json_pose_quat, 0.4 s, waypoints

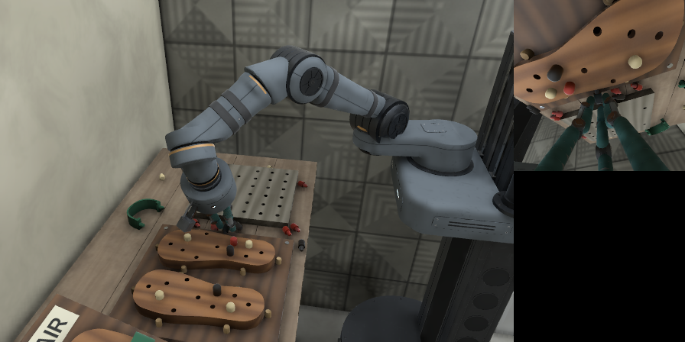R 539 203 36, -7 -44 -90, 92 31 -22, 19. Camera 340 926 648, 15 -83 -54, -98 -17 0
{"arm": {"position": [0.539, 0.203, 0.036], "rotation": [0.098, 0.550, 0.804, -0.205], "gripper": 0.019}}

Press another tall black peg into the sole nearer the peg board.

{"arm": {"position": [0.541, 0.212, 0.045], "rotation": [0.081, 0.555, 0.811, -0.167], "gripper": 0.017}}
